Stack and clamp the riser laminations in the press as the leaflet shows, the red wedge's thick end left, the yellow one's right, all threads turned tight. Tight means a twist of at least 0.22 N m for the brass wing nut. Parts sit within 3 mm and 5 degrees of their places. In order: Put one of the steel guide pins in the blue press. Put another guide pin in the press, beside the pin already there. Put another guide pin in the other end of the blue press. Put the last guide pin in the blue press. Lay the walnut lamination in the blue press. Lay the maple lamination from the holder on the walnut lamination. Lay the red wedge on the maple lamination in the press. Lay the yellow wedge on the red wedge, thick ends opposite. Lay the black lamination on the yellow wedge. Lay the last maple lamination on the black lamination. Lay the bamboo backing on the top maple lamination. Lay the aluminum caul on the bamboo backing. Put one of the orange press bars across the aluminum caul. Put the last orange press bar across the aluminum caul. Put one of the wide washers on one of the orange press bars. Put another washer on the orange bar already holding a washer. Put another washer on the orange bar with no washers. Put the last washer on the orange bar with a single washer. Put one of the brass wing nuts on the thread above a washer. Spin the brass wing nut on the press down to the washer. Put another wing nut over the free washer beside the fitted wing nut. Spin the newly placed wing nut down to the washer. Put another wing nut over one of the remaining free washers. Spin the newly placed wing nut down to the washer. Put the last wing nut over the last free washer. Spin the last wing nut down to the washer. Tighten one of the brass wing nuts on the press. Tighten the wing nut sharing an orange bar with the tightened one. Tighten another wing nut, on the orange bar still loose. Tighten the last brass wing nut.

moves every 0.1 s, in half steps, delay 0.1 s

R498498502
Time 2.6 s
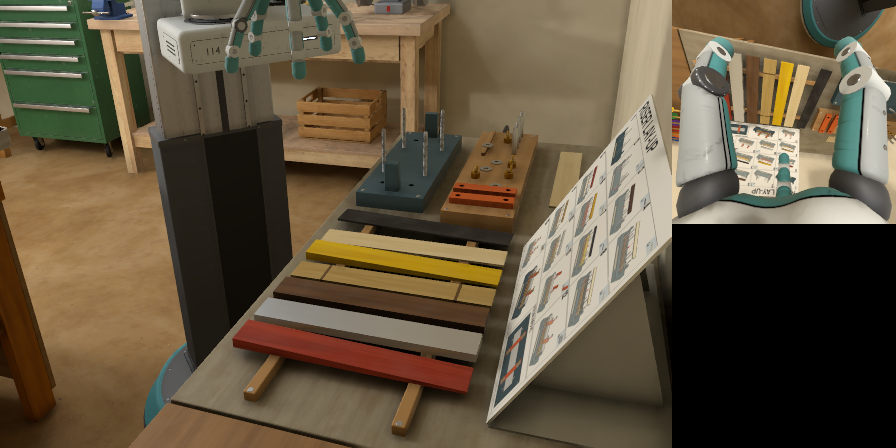C526 R483547479500600500590500543158t500410647i585472647m553573647r447573647l415472647e449437563

B500495500
B500485500
B500477500
B500479500
hold
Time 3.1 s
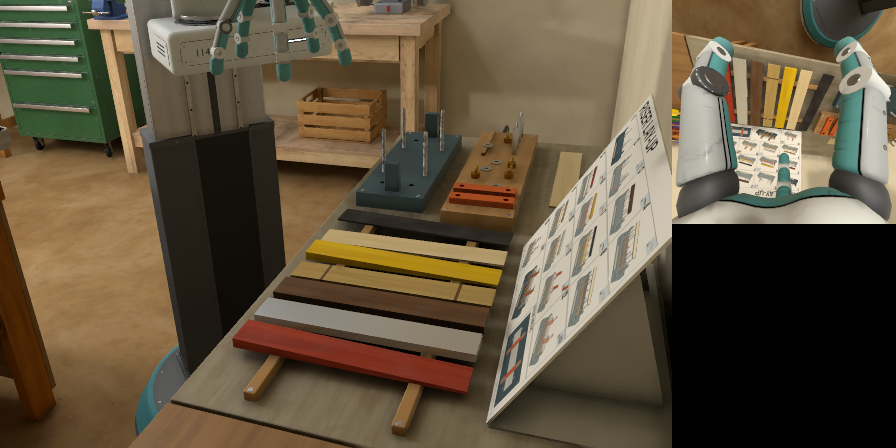C526 R477547476500600500590500543158t500410647i585472647m553573647r447573647l415472647e444437561

hold
hold
hold
hold
hold
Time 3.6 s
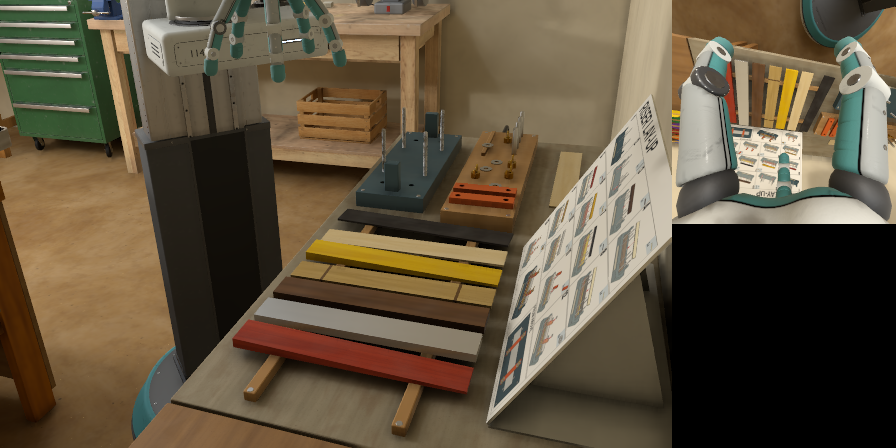C526 R477547476500600500590500543158t500410647i585472647m553573647r447573647l415472647e442437560

hold
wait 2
Ri502499499l498499499
Ri510497495l490497495
Ri519494489l481494489
Ri518494489l482494489
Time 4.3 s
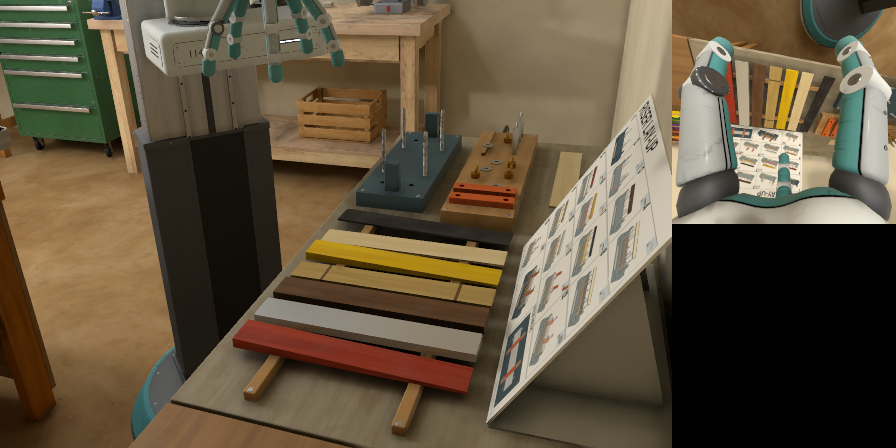C526 R476547476500600500590500543158t500410647i588471646m553573647r447573647l412471646e442437560

Ri516495489l484495489
Ri512496490l488496490
hold
Ri505499496l495499496
hold
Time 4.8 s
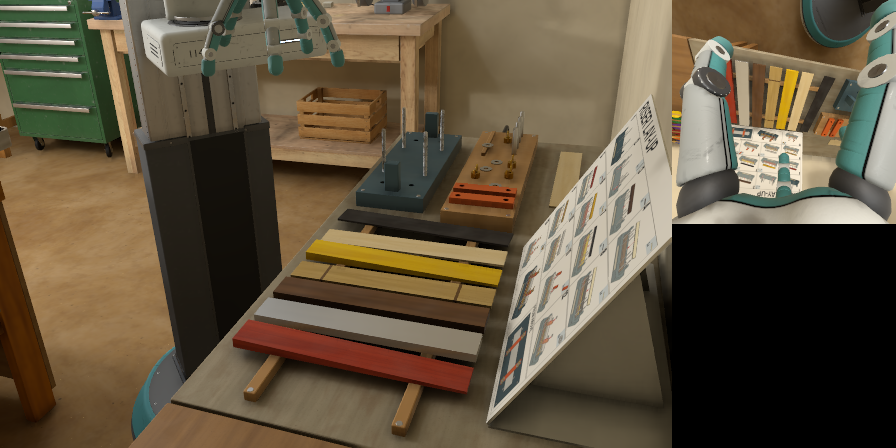C526 R476547476500600500590500543158t500410647i611464631m553573647r447573647l390464631e442437560

R504500508t500504500i501500500m498497500r502497500l499500500
R512504516t500507500m496494500r504494500
R521510529t500510500m494492500r506492500
R531514537t500511500m494491500r506491500
R539514543t500509500m494491500r506491500
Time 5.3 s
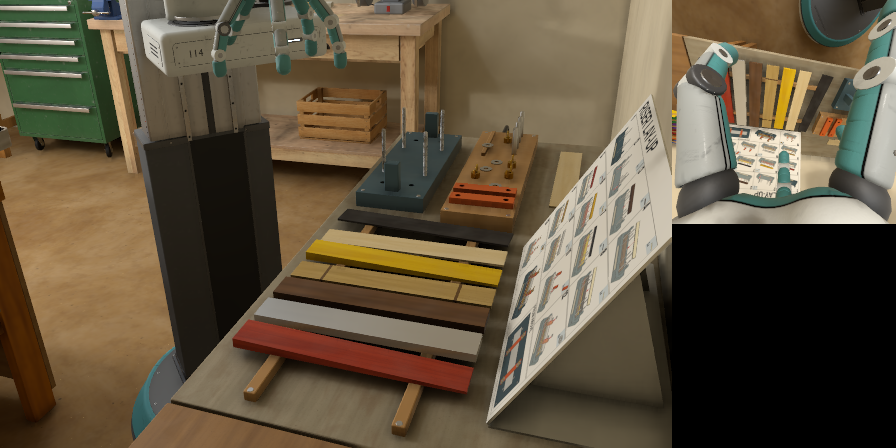C526 R480549480500600500590500543146t500419647i613464629m548566647r452566647l387464629e443437562

R541516547t500507500m494491500r506491500
R541516547500502500500t500505500m493491500r507491500
R541516547t500505500m493491500r507491500
R541516545t500506500m493491500r507491500
R541518545500500498500t500507500m493491500r507491500
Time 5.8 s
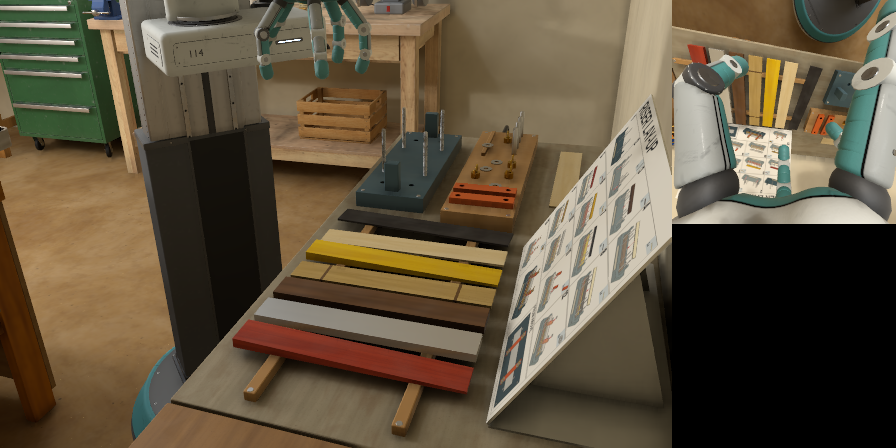C526 R492553493499600500591501542117t500430647i613464629m538552647r462552647l387464629e445437565

R541518547t500508500m493491500r507491500
R541516547t500508500m493491500r507491500
R541516545t500509500m493490500r507490500
R539516547t500509500m493490500r507490500
R539516547500502498500t500509500m493490500r507490500
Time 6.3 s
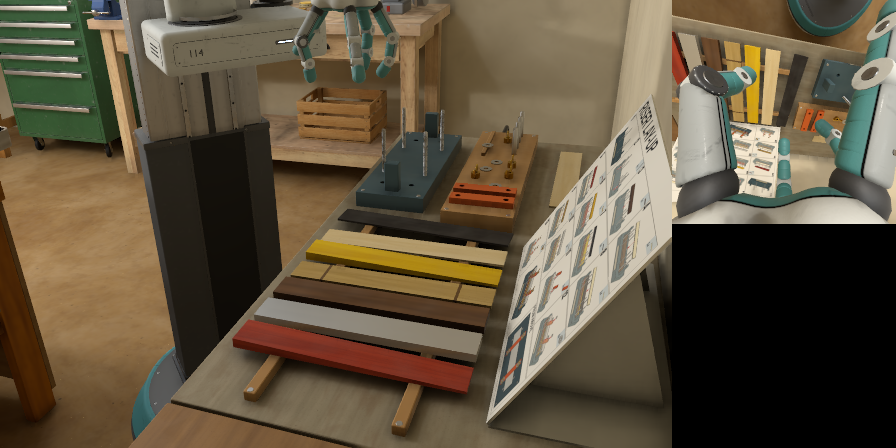C526 R503558504499600500591501542090t500440647i613464629m529541647r471541647l387464629e448437566

R541516547t500509500m493490500r507490500
R541518545t500510500m493490500r507490500
R541518545t500511500m493490500r507490500
R541516547t500511499m493490499r507490499
R541516547t500511499m496495499r504495499
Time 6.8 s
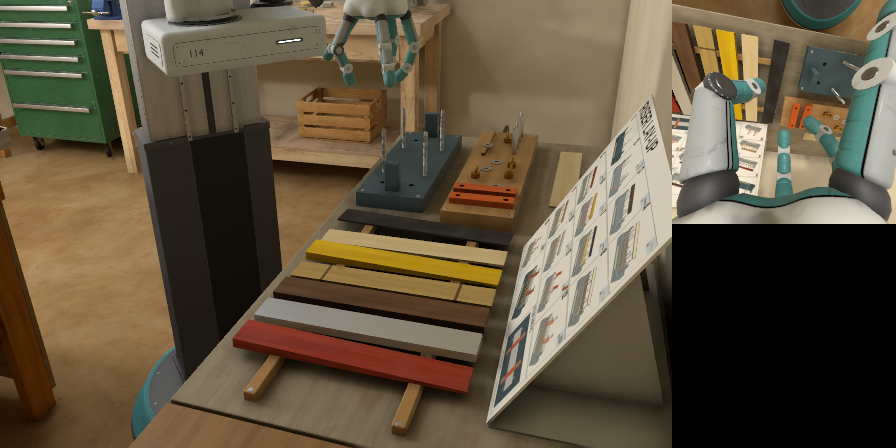C526 R515563516500600499591501541057t500455647i613464629m519526647r481526647l387464629e452437567

R541516545t500511500m496495500r504495500
R541516545502502498500t500512500m498497500r502497500
R541516545t500511500
R541516545t500504498m497496498r503496498
R541518547t500512494i497501502m492489494r508489494l503501502
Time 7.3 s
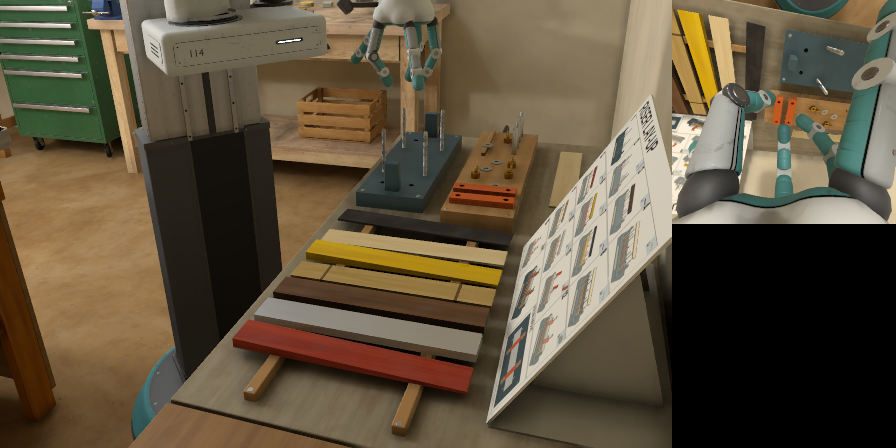C526 R527568529500600500592500540034t500472647i613464629m514519647r486519647l387464629e459439567

R541516547t500502500i500499500m500499500r500499500l500499500
R541516547t500502500i500499500m499499500r501499500l500499500
R541516545500502500500t500507497i497501503m497495497r503495497l503501503
R541518545t500498502i501500499m502504502r498504502l499500499
R541518547t500498503i501500499l499500499
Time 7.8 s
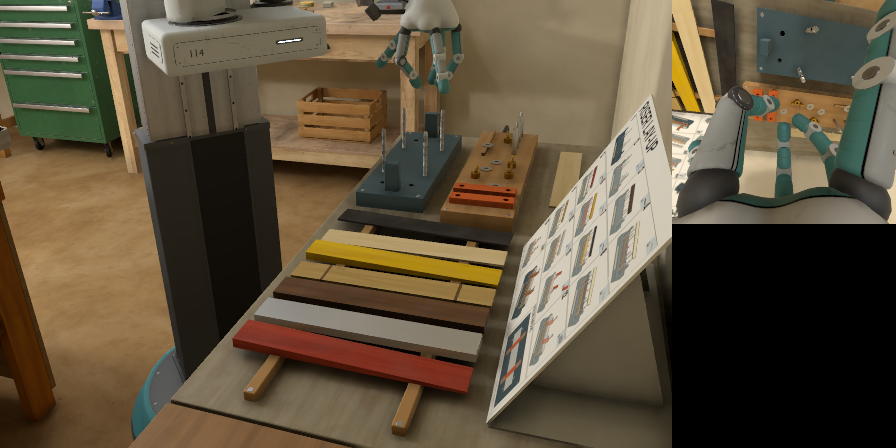C526 R540574543499600500592501539017t500482643i611464631m509512644r491512644l389464631e470443569

R541516547t500495504
R541516545i503499497l497499497
R541516545m501501500r499501500
R541516545
R541516547
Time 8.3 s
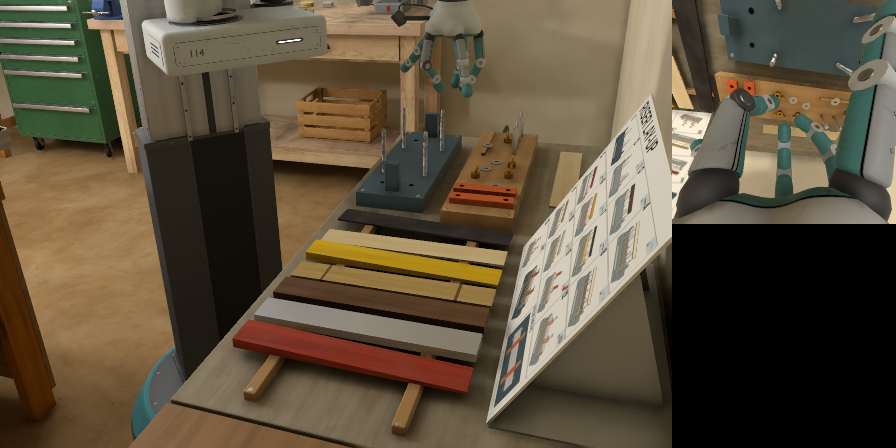C526 R552579555499600500592501539029t500477647i611464630m513518647r487518647l389464630e480448572

R541516547500502498500
R541516545
R541516545
R541516545
R541516547
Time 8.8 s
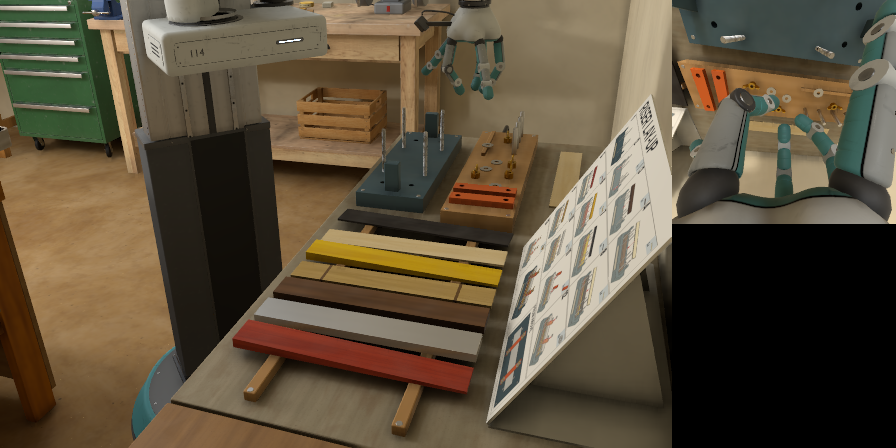C526 R564584568500600499592501538029t500477647i612464630m513518646r487518646l388464630e489454577

R541516547
R541516545
R541516545502502498500
R541518545
R541518545
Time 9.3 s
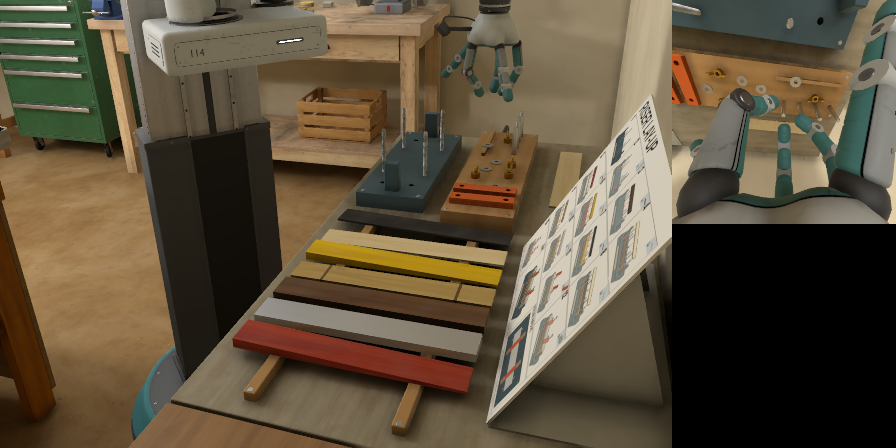C526 R575589579500600500593500538029t500477647i612464630m513518646r487518646l388464630e496460581

R541516547
R541516547
R541516545
R541516545500502500500
R541516545
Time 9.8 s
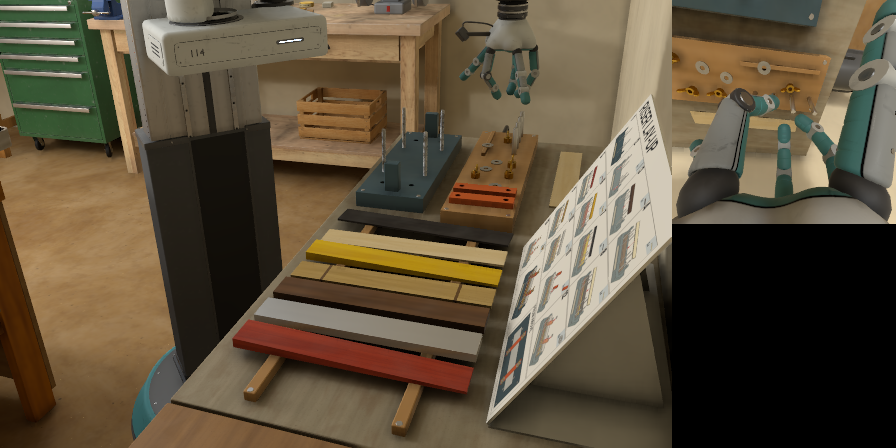C526 R587594592500600500593500537029t500477647i612464630m513518646r487518646l388464630e505470587

R539518541
R533518537
R521520525
R508522510500500498500
R500514504
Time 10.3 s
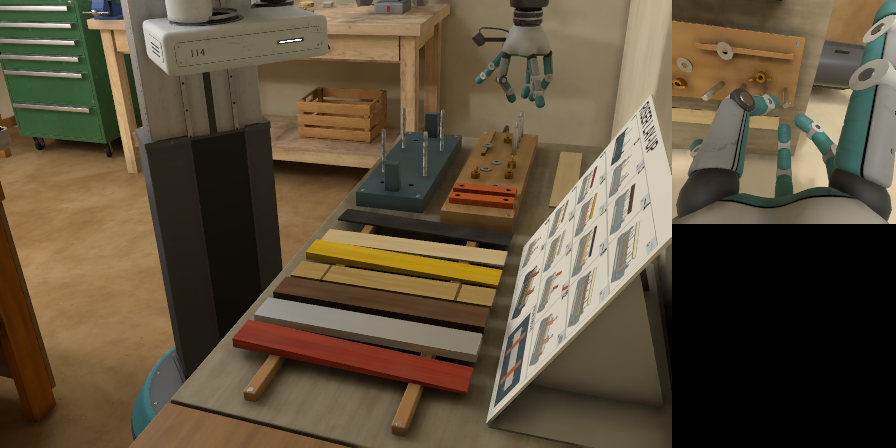C526 R597600602499600500593501537029t500477647i612464630m513518646r487518646l388464630e511482592

R498504502
hold
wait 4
R496496500
hold
hold
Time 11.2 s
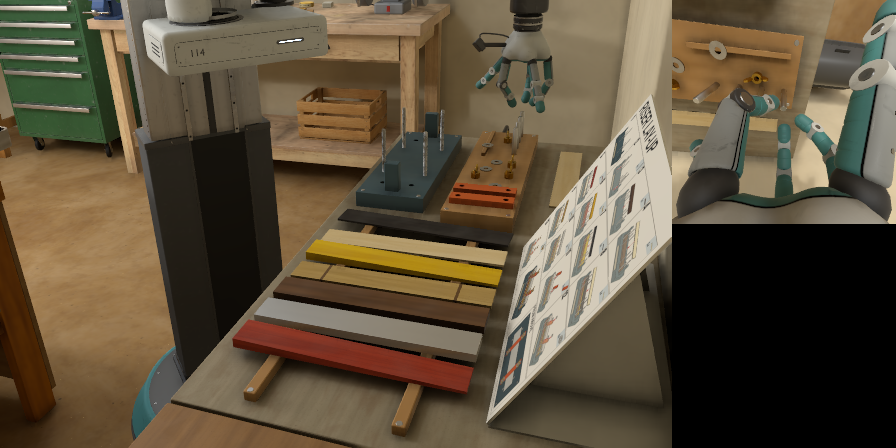C526 R597602603500600500593500537029t500477647i612464630m513518646r487518646l388464630e512483592

hold
R500512498
R502526498
R502536498
R500540498
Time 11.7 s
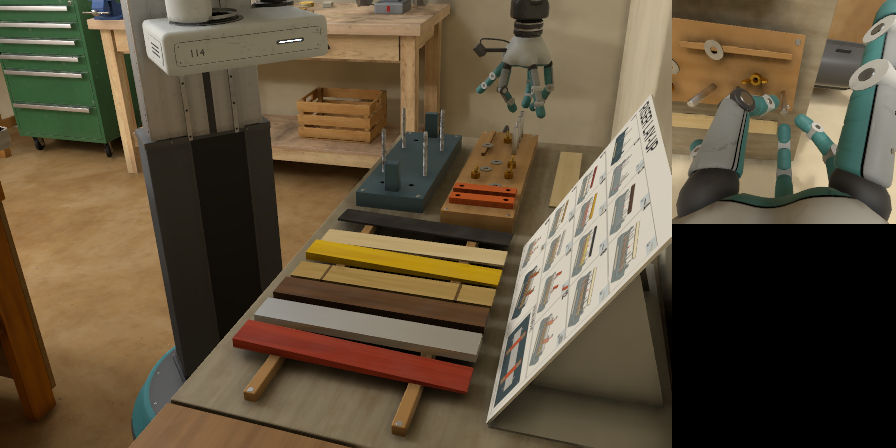C526 R598605603500600500593500537029t500477647i612464630m513518646r487518646l388464630e513485592

R498534500
R498524500
R498512500
hold
R496498500
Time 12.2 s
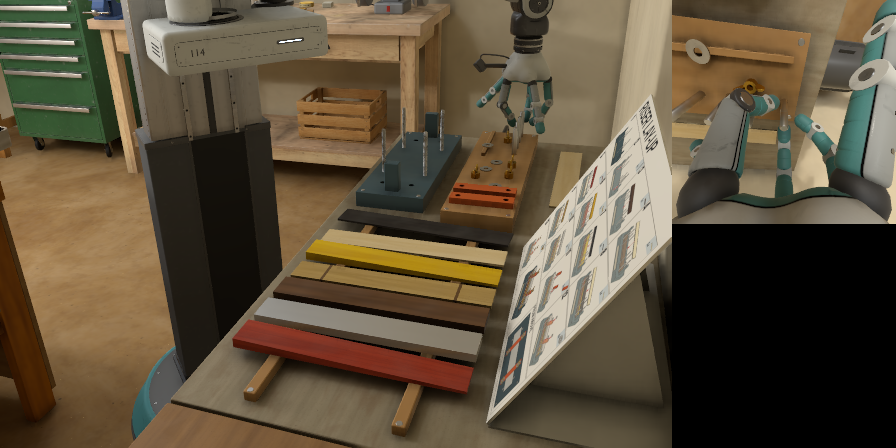C526 R598613602500600500593500537029t500477647i612464630m513518646r487518646l388464630e515490592

Rt500502500i501500499m499499500r501499500l499500499
Rt500506500m497496500r503496500
Rt500509500m495493500r505493500
Rt500506500m497496500r503496500
Rt500506500m497495500r503495500
Rt500502499m499499499r501499499
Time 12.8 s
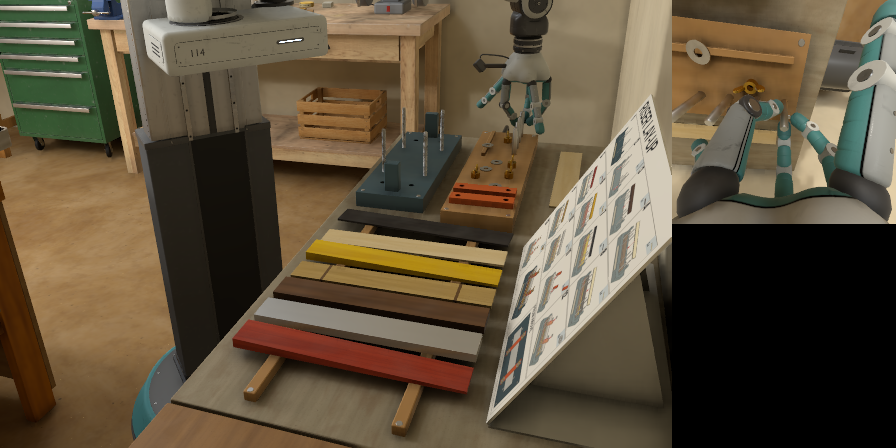C526 R598613602500600500593500537015t500485647i611464631m509513647r491513647l389464631e515490592

Rt500508496i501500499m496494497r504494497l499500499
Rt500501500i502499498m499499500r501499500l498499498
Rt500502499m499498499r501498499
Rt500509495i500500499m495493496r505493496l500500499
Rt500517489i496501503m491488491r509488491l504501503
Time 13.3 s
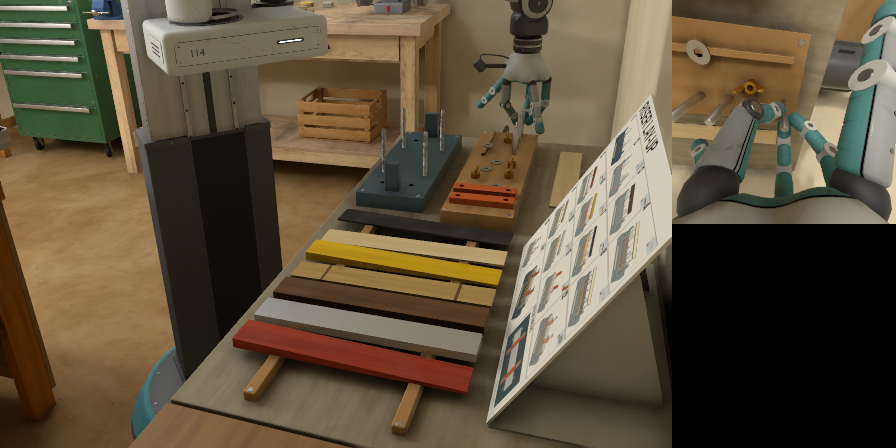C526 R598613602500600500593500537007t500490645i611464631m507510646r493510646l389464631e515490592

Rt500515491i493502506m492489492r508489492l507502506
Rt500513492i494502505l506502505
Rt500512492i496501503m493490493r507491493l504501503
Rt500511493i497501502m494491494r507491494l503501502
R498494500t500510494r506492495
R498482500i499501501m494492495l501501501
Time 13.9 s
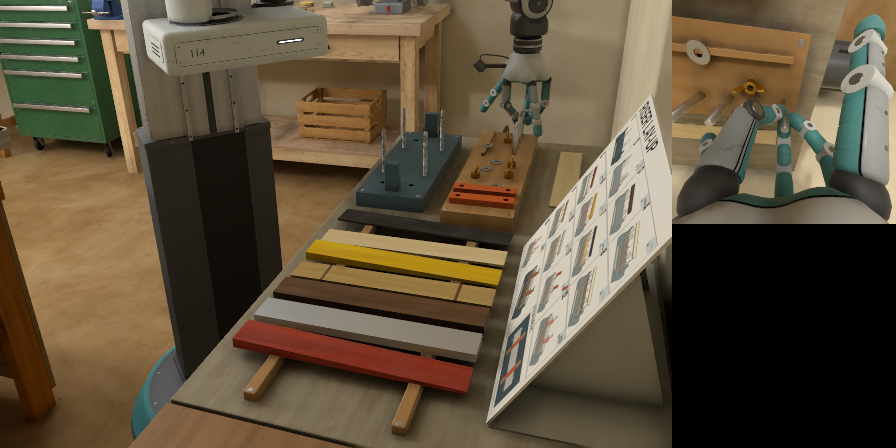C526 R598613602500600500593500537005t500491645i600467640m507509645r493509645l400467640e515490592

R496466500i497501502l503501502
R488450500t500509495m494493495r506493495
R474442499i499500501r505493495l501500501
R438458496500496500500t500508495i499500500m495494495r505494495l501500500
R404482493500492500500i499500500m495494496r505494496l501500500
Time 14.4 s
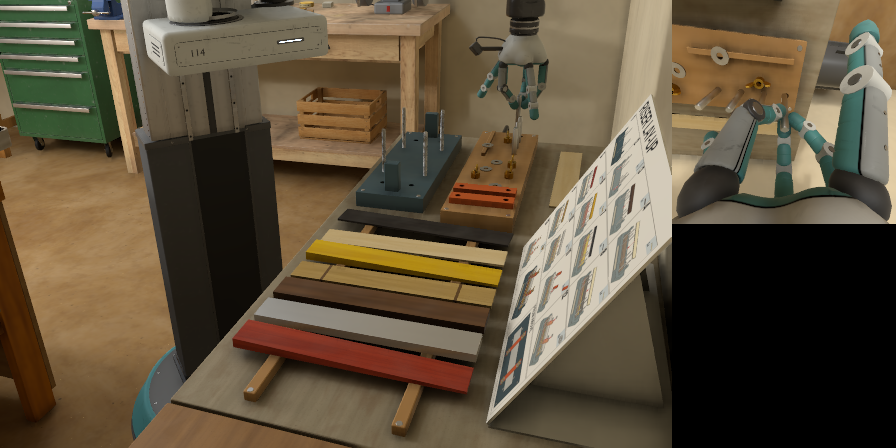C526 R592602602501600500593500538006t500491645i598468641m507510645r493509645l402468641e509478592

R384496491500492502500t500507495m496495496r504495496
R378498490500492502500t500507496i497501502l503501502
R384498493500494500500i495502502m496494496r505494496l505502502
R394500493500494500500t500509495m495493495r506493495
R418502494500494502500t500510494i497501501m494492495l503501501
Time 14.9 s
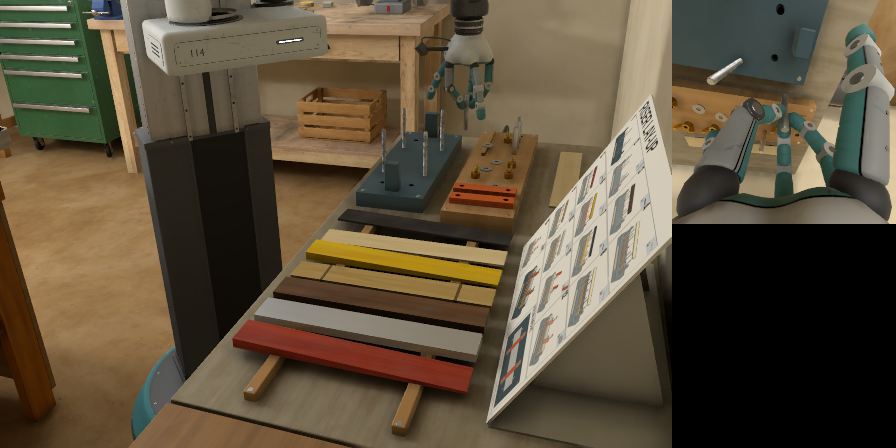C526 R561602600501600500590499544006t500491645i592470644m507510645r493510645l408470644e495460591

R442506494500496502500i497501502m494493495l503501502
R468514497500498502500t500509494
R486518500
R494512500
hold
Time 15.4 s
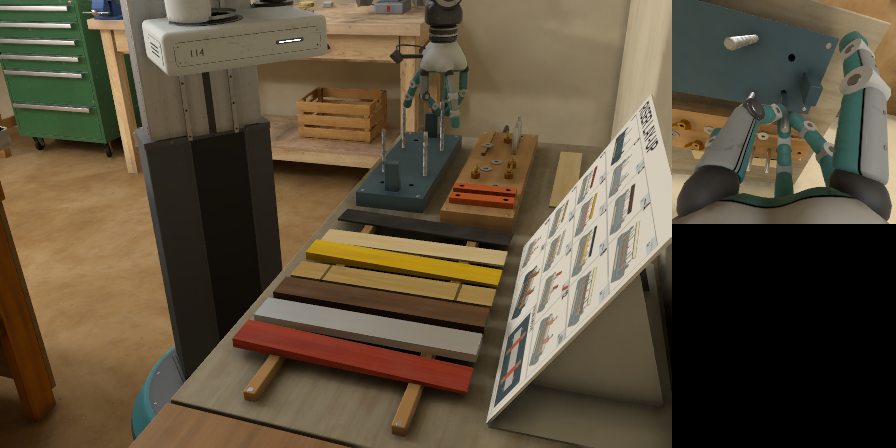C526 R553605599500600500589500546006t500491645i590471645m507510645r493510645l410471645e494459591

hold
Rt500510494i500500499m494492494l500500499
hold
Rr506492494
hold
hold
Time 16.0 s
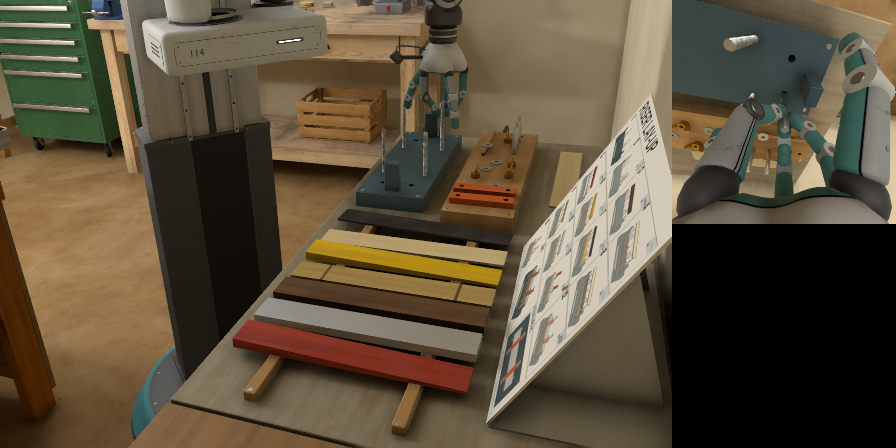C526 R553605599500600500589500546005t500491645i589471645m507509645r493510645l411471645e494459591

R500504498
R502510498
R502512498
R498512500
R496510500
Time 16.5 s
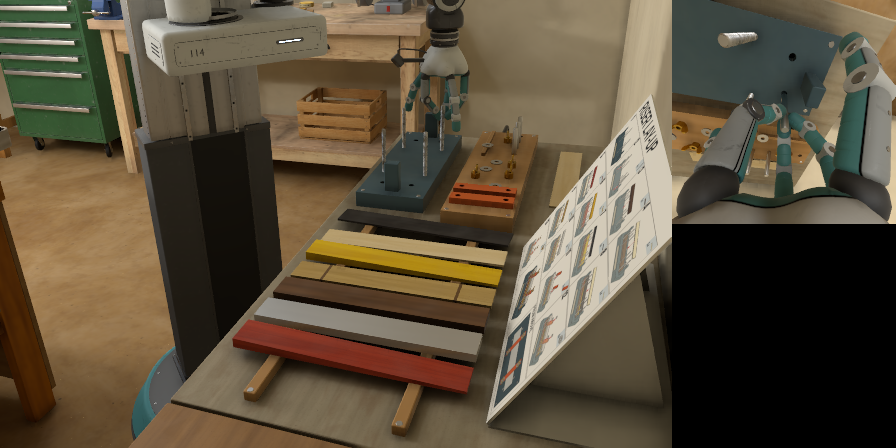C526 R553608599500600500589500546005t500491645i589471645m507509645r493509645l411471645e496461591

R496510500
Rt500511493i500500501l500500501
Rt500512493m493492495r507492495
Rt500512492m493491494r507492494
Rr507491494
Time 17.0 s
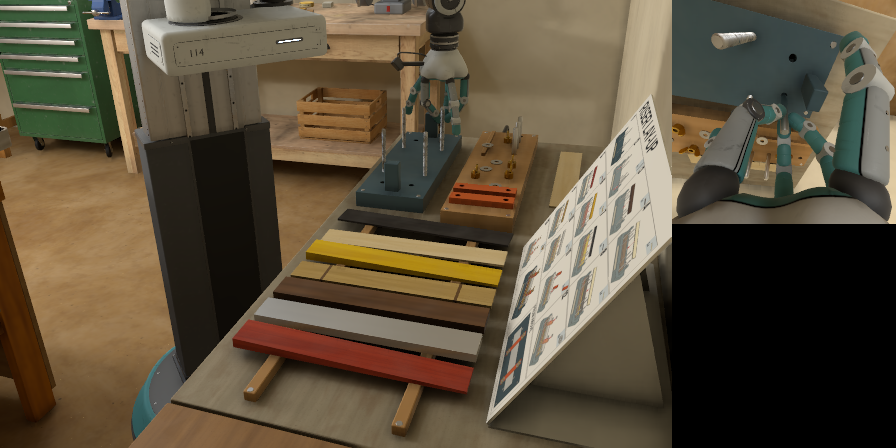C526 R553609599500600500589500546005t500491645i590471645m507509645r494509645l410471645e497461591

Rt500512493
Rt500511493i500500499m493491494r507491494l500500499
hold
R496498498
R496490498
R498486500m493492494r506492494
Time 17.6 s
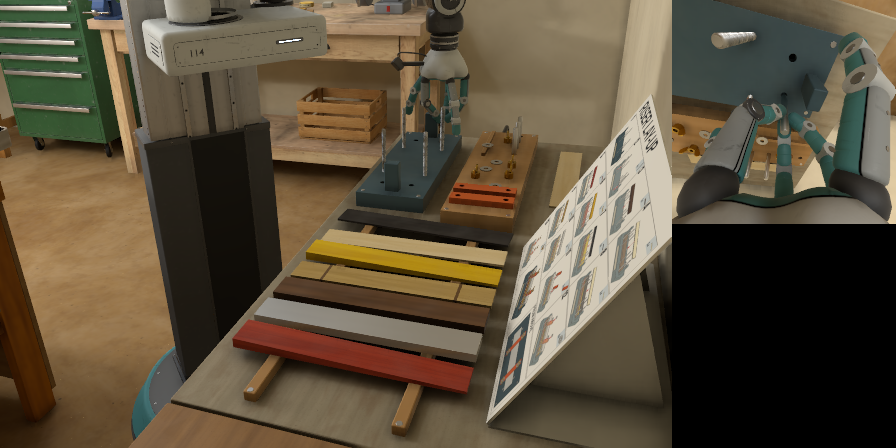C526 R553608599500600500589500546005t500491645i589471645m507509645r494509645l411471645e496461591

R498486500t500510494i500500501l500500501
R498490500m494492494
hold
R498498500r506493495
hold
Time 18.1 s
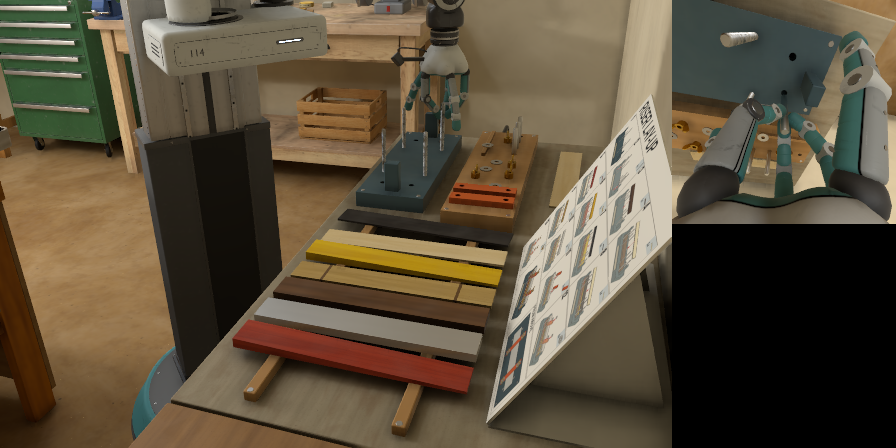C526 R553606599500600500589500546005t500491645i590471645m507509645r494509645l410471645e495460591

Rt500510494i500500499m494493495l500500499
hold
Rr505493495
hold
hold
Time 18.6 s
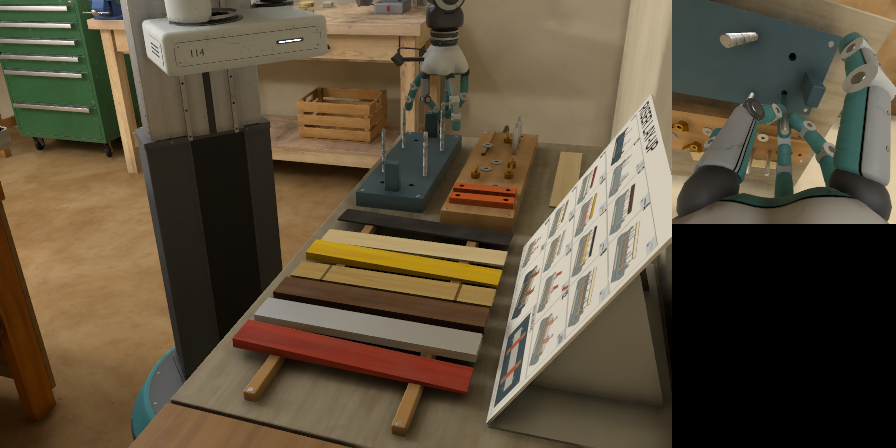C526 R553606599500600500589500546005t500491645i589471645m507509645r493509645l411471645e495460591

R496504500
R494508500
R496510500
R498510500
R498508500
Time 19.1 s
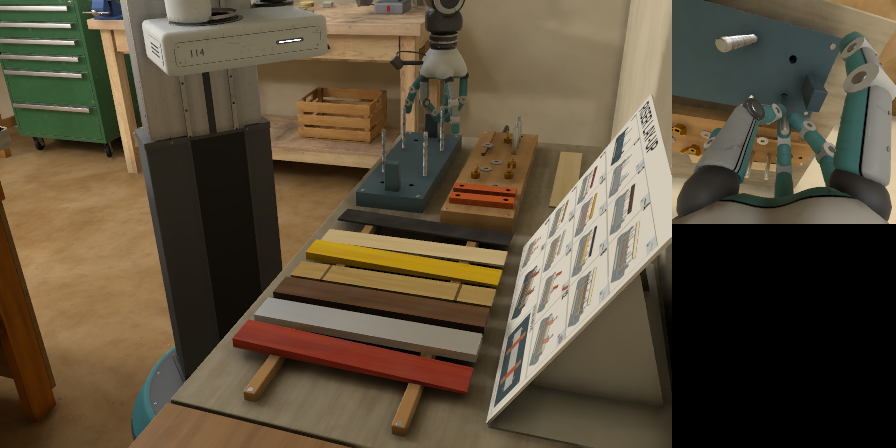C526 R553608599500600500589500546005t500491645i590471644m507509645r493509645l410471644e496461591

R498508500
hold
hold
hold
R498508500
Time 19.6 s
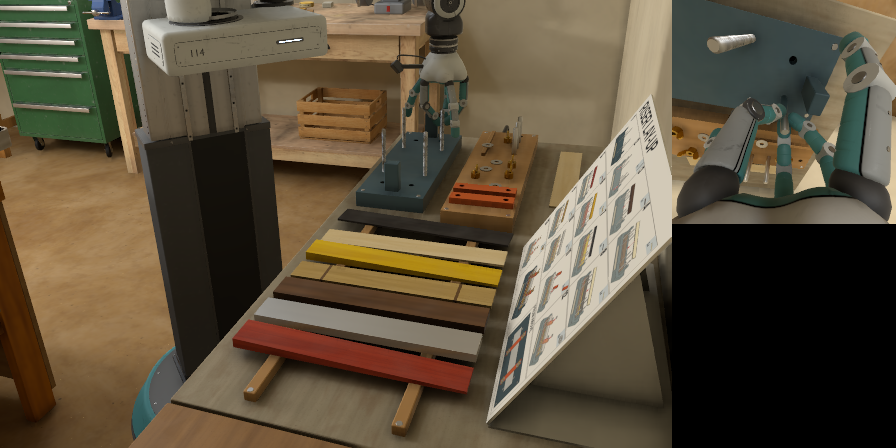C526 R553610599500600500589500546005t500491645i590471644m507509645r493509645l410471644e497462591

R498516500
R498518500
R498514498
R498508498
R498502500
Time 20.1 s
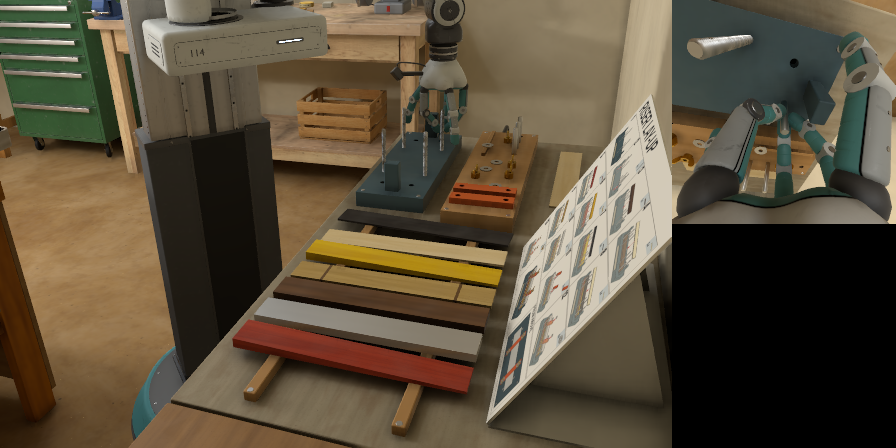C526 R553614599500600500589500546005t500491645i590471644m507509645r493509645l410471644e499464591

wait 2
Rt500507496m496494496r504495497
Rt500502499m499498499r501498499
Rt500499500m500501500r500501500
Rm500501500
Rt500499500m500501500r499501500
Rm501501500r499501500
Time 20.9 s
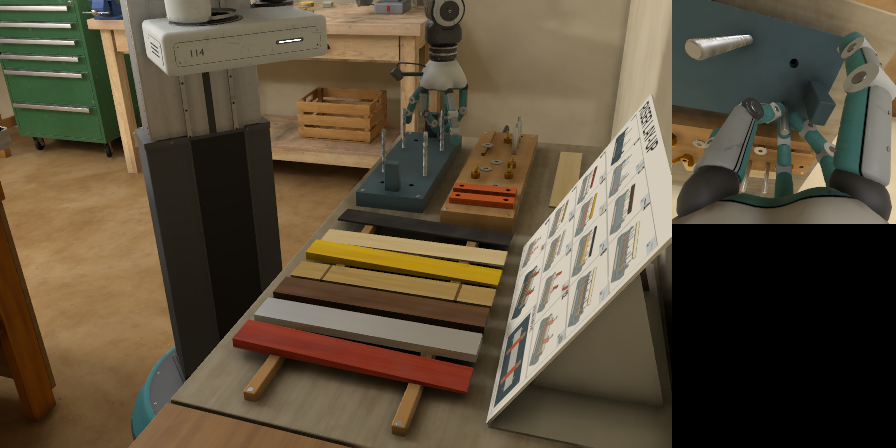C526 R553614599500600500589500546008t500489645i590471644m507511646r493511645l410471644e500465591

Rt500497500i502500499m502503500r498503500l498500499
Rt500491500i509497496m505506500r496506500l491497496
Ri512496493m504505501r497505501l488496493
Rt500494501i516495490r497504501l484495490
R498496500i512496491l488496491
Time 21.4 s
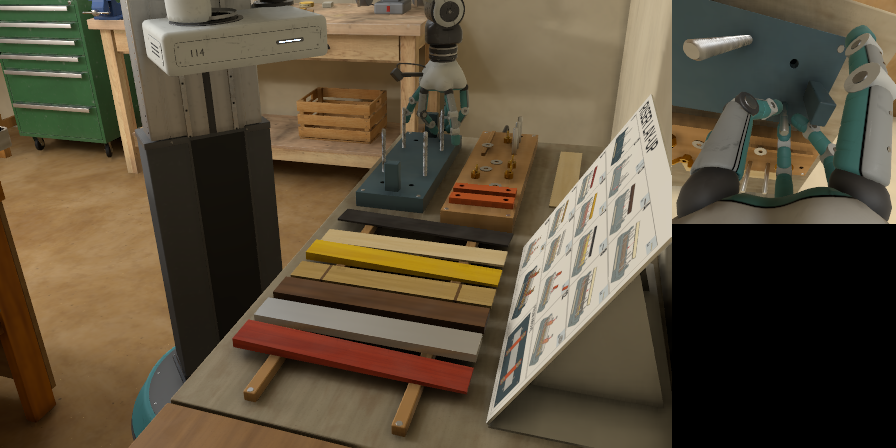C526 R553614599500600500589500546020t500482645i597469641m511515646r489515645l403469641e500465591

R498482500t500499501i510497492l490497492
R498466500i507498494l493498494
R500448498i505498496l495498496
R510440496t500498500m502502500r499502500
R542452493
